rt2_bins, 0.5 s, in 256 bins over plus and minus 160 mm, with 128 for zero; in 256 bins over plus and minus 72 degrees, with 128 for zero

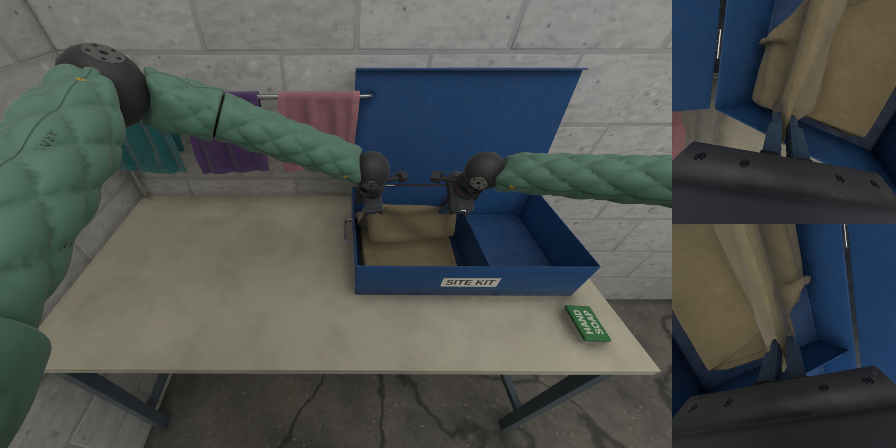R 803 -324 185, 41 13 -90, 91 -6 40, 8. L 804 -112 185, 41 -13 -90, -91 -5 -40, 8. Base. Head 0 43. Camera 150 -5 743, 72 0 -69, 0 -100 0

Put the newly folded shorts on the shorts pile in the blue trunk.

0 104 128 105 128 133 129 237 104 128 105 128 132 128 245 128 128 128 128 128
